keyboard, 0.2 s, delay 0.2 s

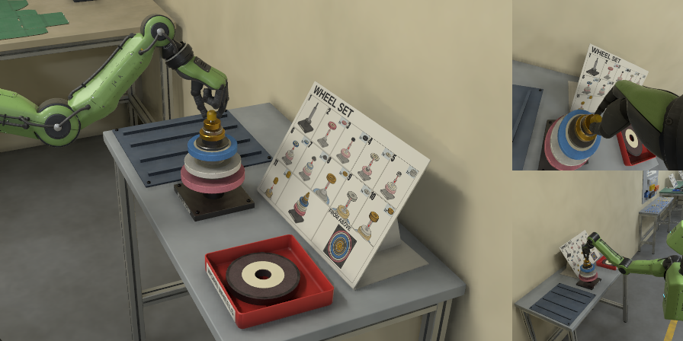R -90 706 1465, 2 100 2, 99 -2 -10, 6, tips 15 33 124, 15 63 126, 7 45 63, -10 43 56. Base. Camera 930, 1 50 86, 100 -2 0

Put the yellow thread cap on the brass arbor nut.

> r4 x6 thumb 1 7 -4 index 1 -7 -4
